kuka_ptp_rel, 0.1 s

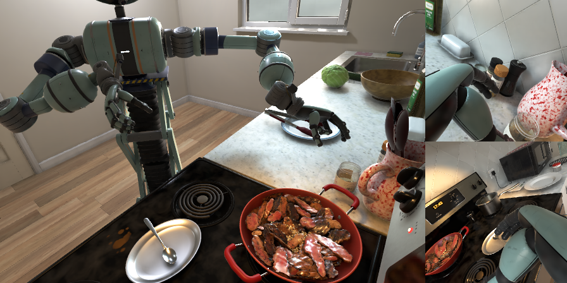R joints 66 22 -75 132 12 -89 139, 485 81 228, 36 78 -51, 91 -42 0, 79, tips 15 0 125, 21 94 126, 4 94 125, -12 94 122. L joints 74 84 -92 100 19 -65 163, 553 645 119, 78 15 -61, 19 -98 0, 75, tips 15 -1 124, 24 -92 125, 6 -92 125, -10 -41 66. Torso joints 478. Camera 1143 236 518, -85 7 -52, 11 99 -6

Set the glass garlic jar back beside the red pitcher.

R: GRIP(79.3)
L: PTP_REL {A1 0.16, A2 0.72, A3 0.26, A4 1.07, A5 0.21, A6 -0.47, A7 -0.29}
L: GRIP(75.8)
